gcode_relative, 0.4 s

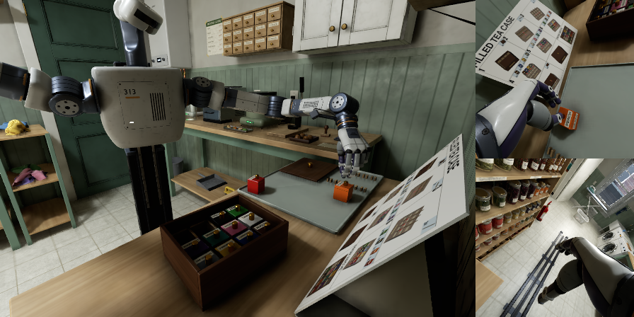R 444 -392 355, 0 0 -100, 42 -91 0, 96, tips 15 -12 123, 21 106 124, 4 106 125, -13 107 122, -28 104 102. L 580 490 106, -1 0 -100, -86 52 0, 17, tips 15 -31 124, 24 -63 125, 7 -63 126, -10 -40 66, -22 -39 60. Base. Camera 970 -127 376, -82 48 -32, 51 86 -1

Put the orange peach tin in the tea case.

T2 G91 G1 X1.4 Y9.8 Z-7.2 A0.0 B0.0 C0.0 S17.0
